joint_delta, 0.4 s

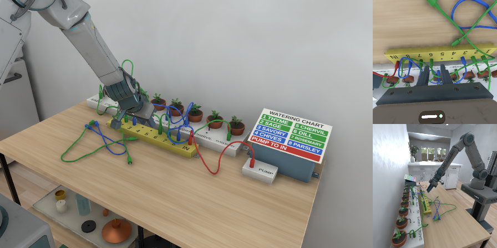R joints 6 33 1 116 -47 -7 39, 637 -39 102, 58 3 -81, -5 100 0, 28. Torso joints 427. Base. Camera -76 -588 625, 75 42 -51, 50 -86 4

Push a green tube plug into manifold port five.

R817560894463407718371504 B500500500
